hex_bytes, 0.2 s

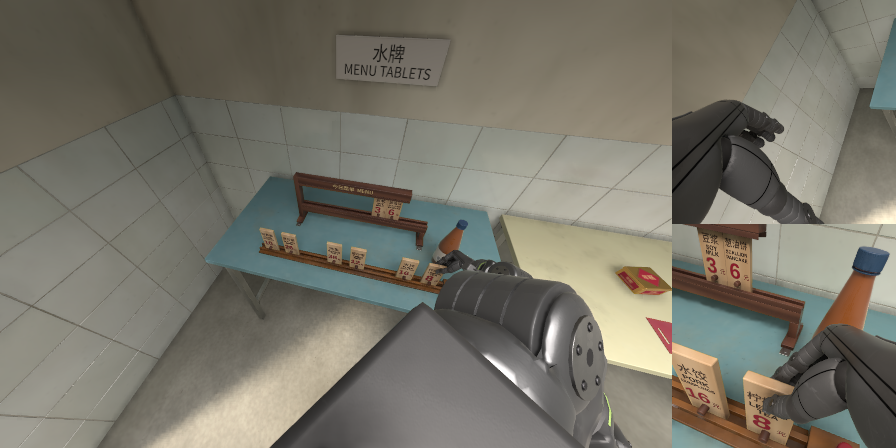R 323 605 379, -53 84 14, 26 0 97, 7, tips 13 27 106, 18 47 107, 3 48 106, -11 48 102, -24 47 92. L -434 127 64, 0 100 0, 62 0 -78, 81, tips 13 10 103, 18 -89 104, 3 -90 105, -11 -90 102, -24 -88 86. Base. Head -39 47. Camera 718, 0 73 68, 100 0 0

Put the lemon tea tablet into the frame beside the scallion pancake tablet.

800800800800800800FFF80B8797BF8017BF7E47FF7E47FC8007F9801800800800800800800800800800000800800800800800800800800800800800800800800800800800800800800
